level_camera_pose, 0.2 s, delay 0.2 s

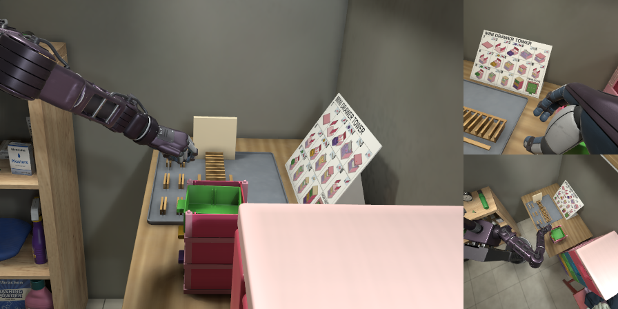R -98 503 1070, 11 86 50, 99 -10 -5, 29, tips 13 18 104, 20 60 105, 6 60 106, -8 34 52, -18 33 47. Base. Camera 1525, 2 42 91, 100 -5 0
R475626517511586550599490495029t500500500i500500500m500500500r500500500l500500500 B500500500

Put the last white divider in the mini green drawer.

R471626549491570571599512501029t500499500r500500503l501500502
